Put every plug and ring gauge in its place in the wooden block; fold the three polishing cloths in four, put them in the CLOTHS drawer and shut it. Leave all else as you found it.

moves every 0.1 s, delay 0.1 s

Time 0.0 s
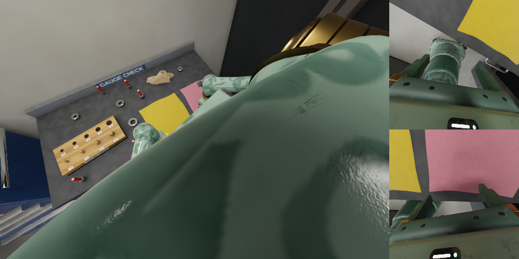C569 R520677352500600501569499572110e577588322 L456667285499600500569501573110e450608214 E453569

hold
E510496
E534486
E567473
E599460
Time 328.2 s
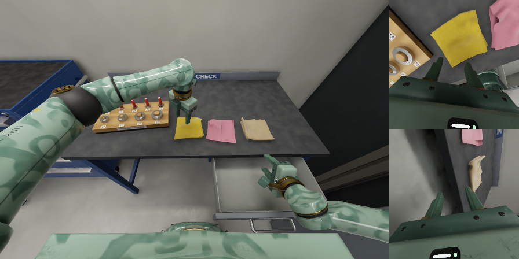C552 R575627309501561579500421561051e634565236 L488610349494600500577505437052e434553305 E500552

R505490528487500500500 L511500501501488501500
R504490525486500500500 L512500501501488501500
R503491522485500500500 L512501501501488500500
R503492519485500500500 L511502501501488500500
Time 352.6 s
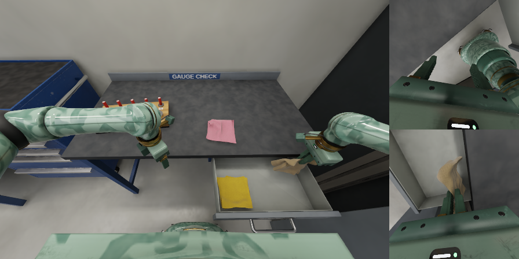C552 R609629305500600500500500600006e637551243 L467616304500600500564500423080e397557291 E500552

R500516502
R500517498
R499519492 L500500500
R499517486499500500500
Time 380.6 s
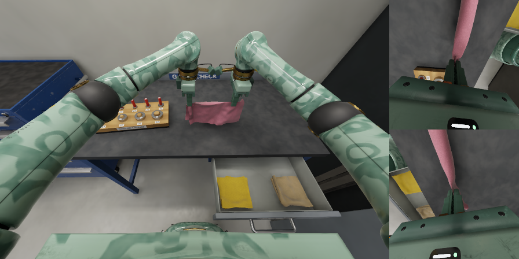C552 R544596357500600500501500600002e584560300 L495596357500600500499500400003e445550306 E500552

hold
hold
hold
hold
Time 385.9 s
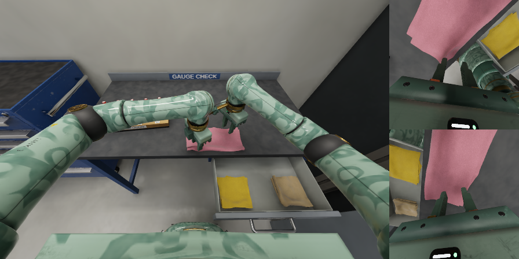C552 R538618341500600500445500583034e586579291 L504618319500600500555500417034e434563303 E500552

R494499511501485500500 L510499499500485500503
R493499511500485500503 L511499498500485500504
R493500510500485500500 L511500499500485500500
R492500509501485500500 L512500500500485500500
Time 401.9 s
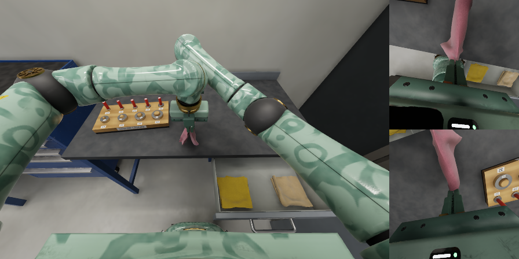C552 R496598355500600500400500501002e543559302 L496597323500600509600500499002e426543305 E500552

hold
hold
hold
hold
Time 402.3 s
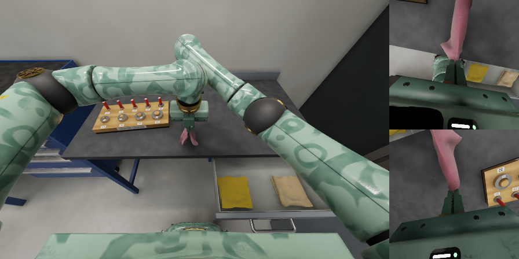C552 R496598355500600500400500501002e543559302 L496597323500600509600500499002e426543305 E500552

hold
hold
hold
hold
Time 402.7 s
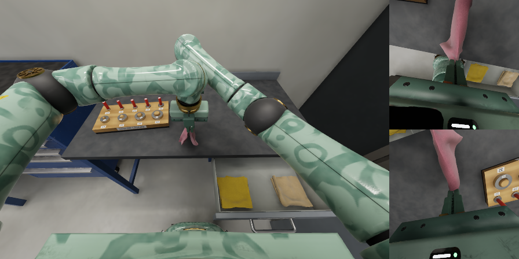C552 R496598355500600500400500501002e543559302 L496597323500600509600500499002e426543305 E500552

hold
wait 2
R503505499 L503505500
R507510499 L507510500
R513512500 L513512499e512513501
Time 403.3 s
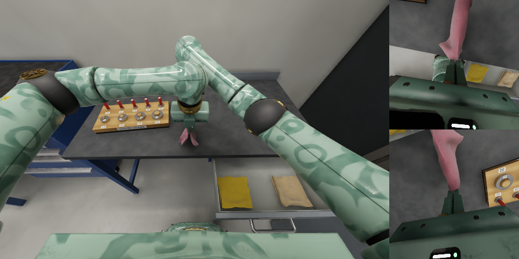C552 R498600355500600500400500501002e544561301 L498599323500600508600500499002e427545305 E500552

R518511500 L518512499
R521510499 L521509499
R523507499 L523507499
R523508500 L523508499
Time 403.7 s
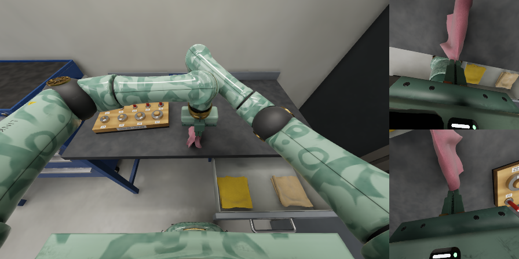C552 R507604355500600501400500501002e553566301 L507604323499600508600501500002e436549306 E500552

R522510500 L522509499
R521512499 L521511499
R519512499 L519513499
R518514499 L518515499
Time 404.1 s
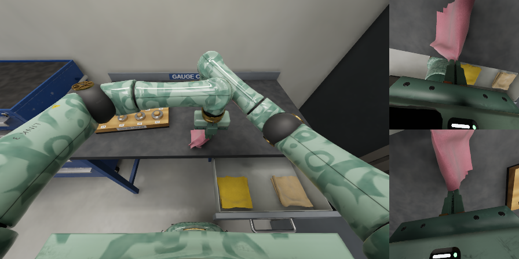C552 R515609354500600500400500501002e559569300 L515608323499600508600501499002e443551306 E500552

R518516500 L518515499501500499500
R517517500 L518516499
R516516500 L517516499
R517516500 L516516499
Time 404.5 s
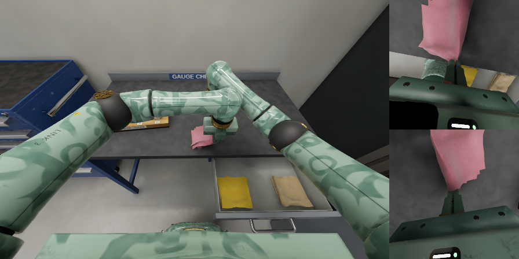C552 R524617355500600500400500501002e565575297 L524617323500600508600500500002e454557303 E500552

R517516500 L517516499
R517516499 L518516499
R518516499 L518516499
R518515500 L518514499
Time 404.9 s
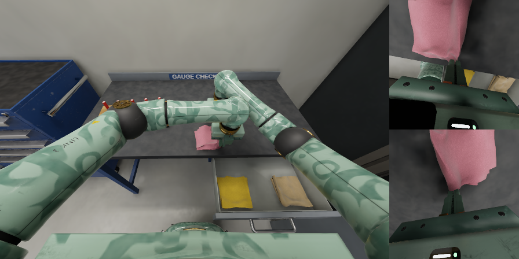C552 R530624354500600500400500501002e569578295 L530623322500600508600500500002e460560301 E500552

R517513500 L517513499
R515510500e506507494 L513509500
R510506500e504506496 L509505500
R505503499 L504502500
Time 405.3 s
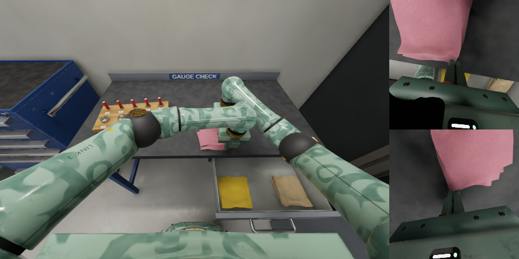C552 R537629354500600500400500501002e573582293 L537628323500600509600500500002e468563297 E500552

hold
hold
hold
R501499500500500500516 L501499499500500500516
R502498500500500500526 L502498499500500500526
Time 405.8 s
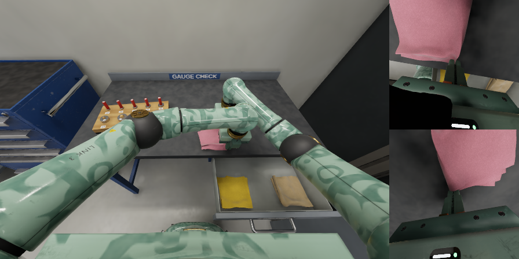C552 R538629354500600500400500501002e574582292 L538629323500600509600500500002e469563297 E500552

R502496500 L502496500
R502495500 L502495500
hold
R500499499
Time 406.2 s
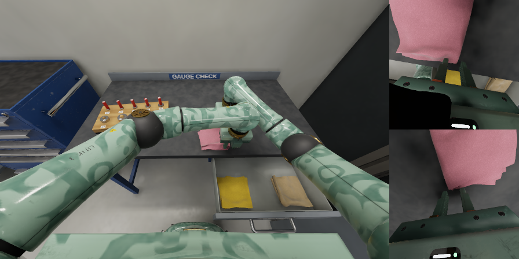C552 R539628355500600500400500501028e575582292 L539627323500600509600500500028e470563296 E500552

hold
hold
R500493499 L498487498500500500503
R499487500 L494476495500501500510
R499484500 L484477492500504500500
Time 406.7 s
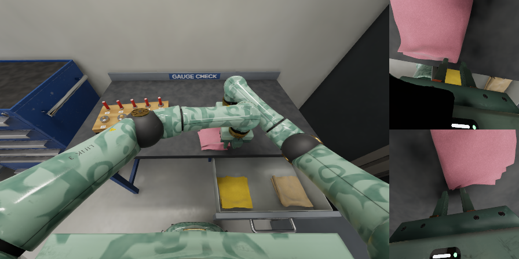C552 R539627354500600500400500501028e575581292 L538625322500600509600500500031e470562297 E500552

R497484499 L475482489499507500507
R493486500 L464485487499509501500
R488490499500500500497 L457489485498510501506
R482494497 L453493485498511501500
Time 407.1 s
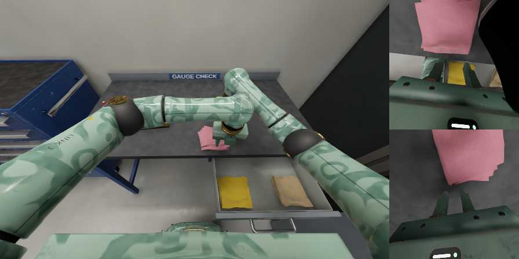C552 R537620355500600500400500501028e574578294 L525616317501600509599500488051e451557304 E500552

R480495497 L454496485498511501507e453502502
R481497496 L455499486497512501500
R482499494 L456500488497513501506
R483501493 L457500489498514502500
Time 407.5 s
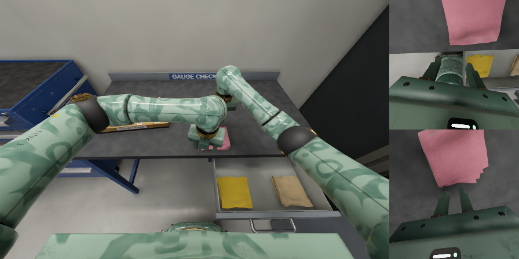C552 R529619353500600500400500501025e569578296 L506614311502600506596500471064e430558304 E500552

R483501492 L457501490498514502507
R484501491500500500497 L456502490497514502500e458504488
R484502490 L455501490497513501506e457505484
R484504489 L455502491498513501500e458503482
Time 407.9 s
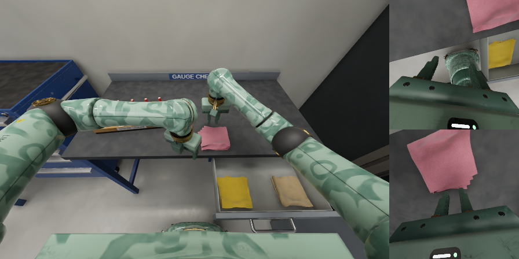C552 R521619350500600500400500501022e566579295 L487615307502600503587500451077e412559298 E500552

R484504488 L457502493498513502503e462502481
R488504490 L465502494498511502500
R492503493 L476502496498508501500
L488501498
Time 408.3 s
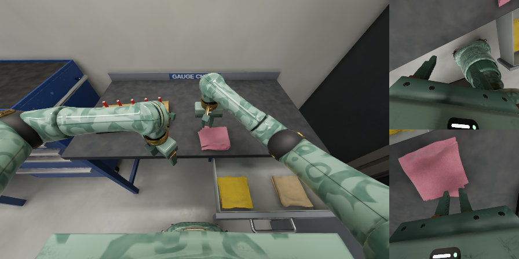C552 R516621346500600500400500501022e565580294 L471615305501600501578500438080e400560292 E500552

L496500499
hold
R500500499
L500500500
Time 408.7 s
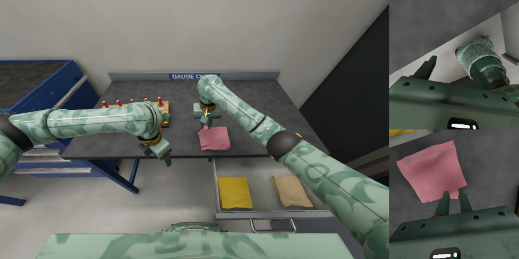C552 R515621345500600500400500501022e564581294 L468615304500600500576500435080e397560291 E500552

R499503497
R498507496
R498511495
R498513494
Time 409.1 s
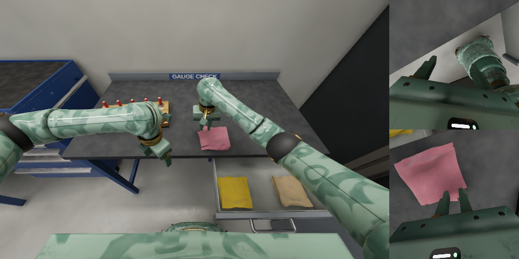C552 R514624344500600500400500501022e564582293 L468615304500600500576500435080e397560291 E500552

R498514495
R499514497
R500512498
R500508498
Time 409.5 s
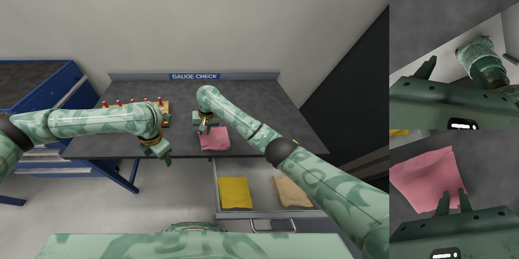C552 R514630342500600500400500501022e564585291 L468615304500600500576500435080e397560291 E500552

R500503499
hold
hold
R501501501
R503501503500501500500
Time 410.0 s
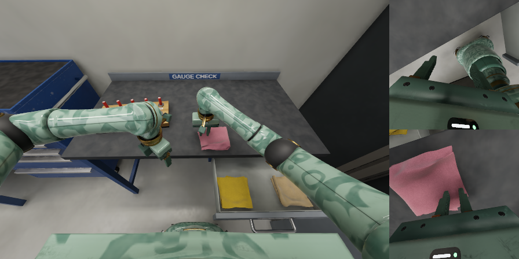C552 R514632342500600500400500501022e563586291 L468615304500600500576500435080e397560291 E500552

R504501505500503500500
R505501507500504500500
R506501508500505500500
R507501508500505500500
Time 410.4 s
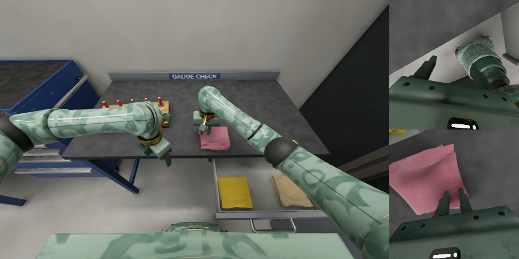C552 R515631345500600500400500506022e563585292 L468615304500600500576500435080e397560291 E500552

R507501507500505500500
R506501507500505500500
R505501505500504500500
R504501503500503500500
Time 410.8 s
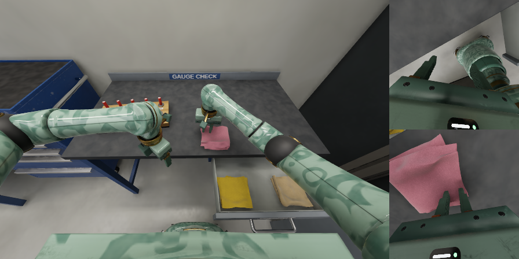C552 R517631347499600500401499513022e563584292 L468615304500600500576500435080e397560291 E500552

R503501502
hold
hold
R502491500501499499503
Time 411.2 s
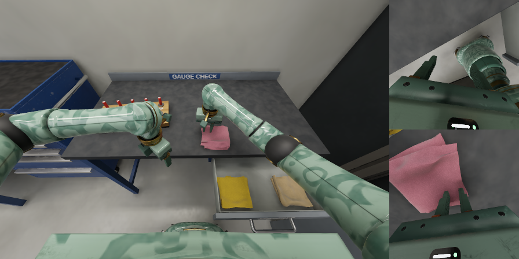C552 R518631348499600500401499514022e564583293 L468615304500600500576500435080e397560291 E500552

R504481499501498500515
R516477494500496502500e518500498
R530480489500494503509
R537489486500494502500
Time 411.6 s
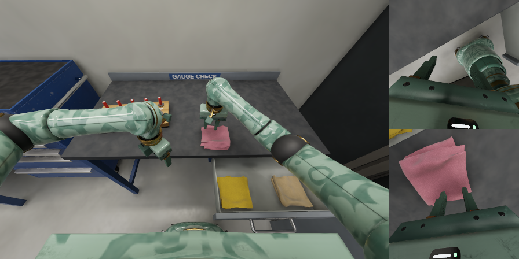C552 R525623345497600501400497508046e572584291 L468616304500600500576500435080e397560291 E500552

R537498485499494502504
R530503487499495502500
R521505490499497501500
R511504495
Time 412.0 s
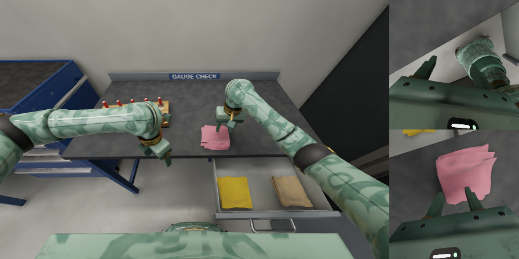C552 R537623340495600501400495501050e583586287 L468616304500600500576500435080e397560291 E500552

hold
R500500499500500500500
hold
hold
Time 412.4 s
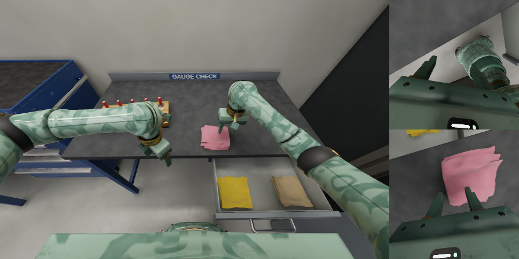C552 R539624339494600500400494501050e586586285 L468616304500600500576500435080e397560291 E500552

R500503500
R500506499
R499509498
R499511498
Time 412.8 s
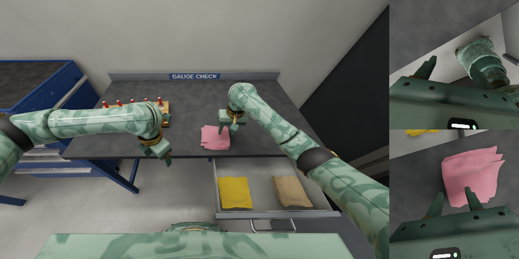C552 R538626339494600500400494501050e585588284 L468616304500600500576500435080e397560291 E500552

R499512499
R499512500
R499509499
R500506499
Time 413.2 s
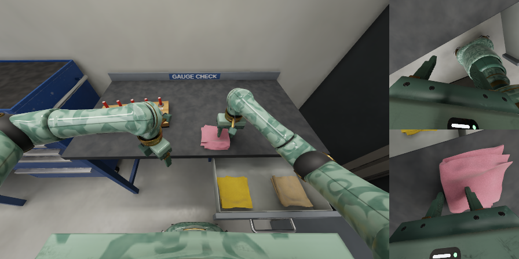C552 R538631339494600500400494501050e584590283 L468616304500600500576500435080e397560291 E500552

hold
R500501500
Re497503499
hold
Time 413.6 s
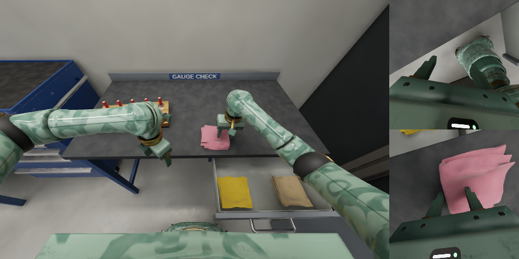C552 R538632339494600500400494501050e583591283 L468616304500600500576500435080e397560291 E500552

hold
hold
R500501500500500500493
R498501500
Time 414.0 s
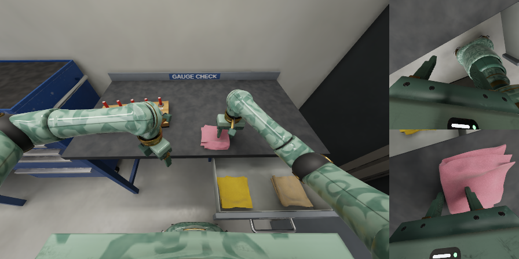C552 R538632339495600500400495501047e583591282 L468615304500600500576500435080e397560291 E500552

R497501500500500500490
R497501499
R497501499500500500495
R495501499
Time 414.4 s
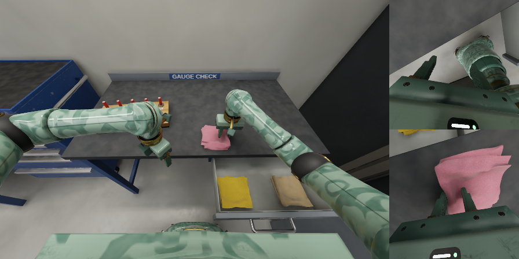C552 R537632339494600500400494501029e582591283 L468615304500600500576500435080e397560291 E500552

R495501499500500499492
R495501500
R496501499500500500493
R495501499
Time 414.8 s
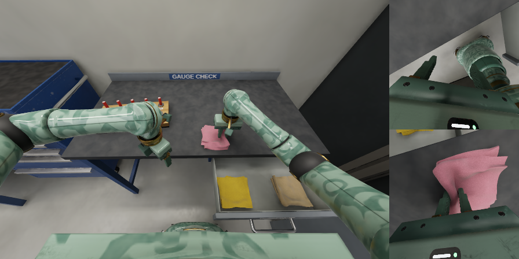C552 R535632339495600500400495501016e581591283 L468615304500600500576500435080e397560291 E500552

R495501499500499500493
R495501499
R495501499
hold
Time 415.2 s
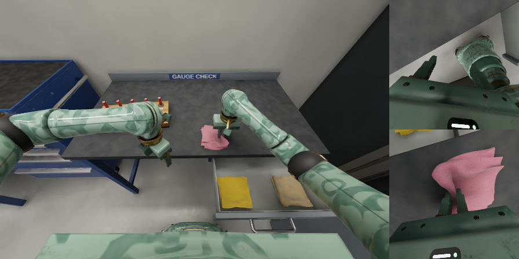C552 R534632339495600500400495500012e580591284 L468615304500600500576500435080e397560291 E500552

hold
R498501499500500501490
hold
R499501500500500500495
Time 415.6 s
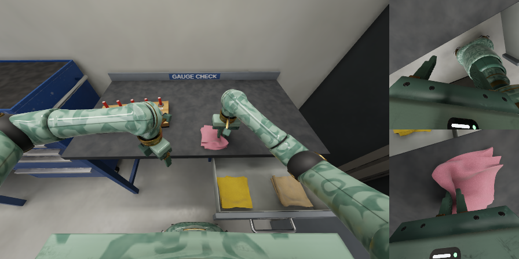C552 R533632339495600500400495500010e580591284 L468615304500600500576500435080e397560291 E500552

R499501500499500500495
R498501499500500500495
hold
R499501499500500501500
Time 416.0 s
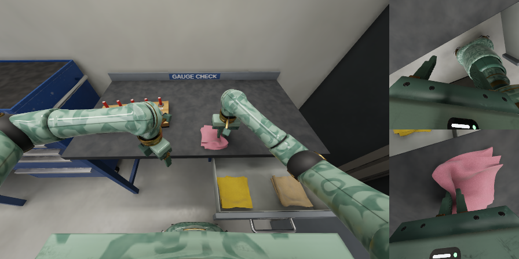C552 R533632339495600501400495500011e580591284 L468615304500600500576500435080e397560291 E500552

hold
hold
R498494500
R497487500500500499500
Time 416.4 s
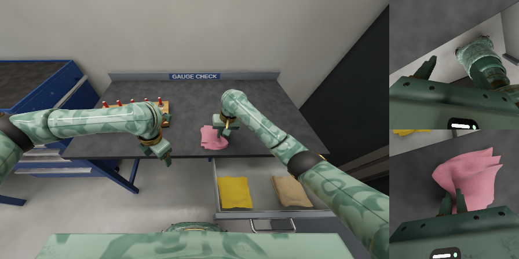C552 R533631339495600500400495500009e580590284 L468615304500600500576500435080e397560291 E500552

R495480500500500498495
R494476499500500498495
R492474499500500498500
R491475500499500498500
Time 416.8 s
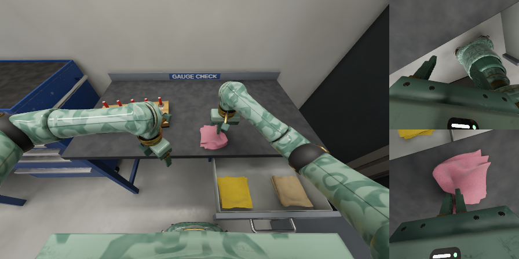C552 R530621339498600501400498501008e580584289 L468615304500600500576500435080e397560291 E500552

R492475500499501498500
R494474499500502498500
R497474498500503499500
R499475498500504500500
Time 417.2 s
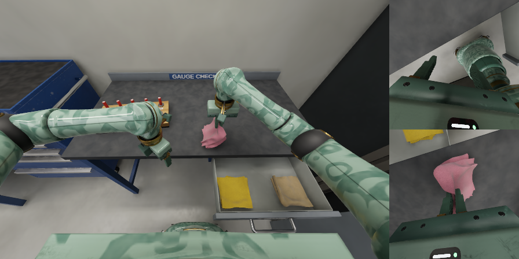C552 R527611339500600500400500503008e580578293 L468615304500600500576500435080e397560291 E500552

R500480499500503500500e506479508
R500486499499502500500
R500493499499502500500
hold
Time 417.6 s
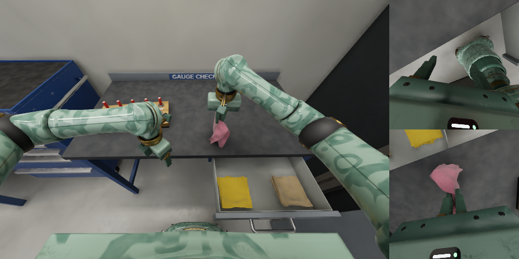C552 R527604339500600500400500508008e582569297 L468616304500600500576500435080e397560291 E500552

R500499500
hold
hold
R500500499
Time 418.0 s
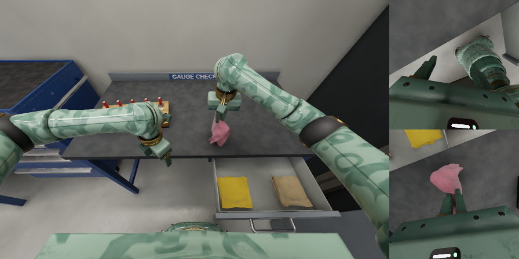C552 R527604339500600500400500508008e582569297 L468616304500600500576500435080e397560291 E500552

hold
hold
hold
hold
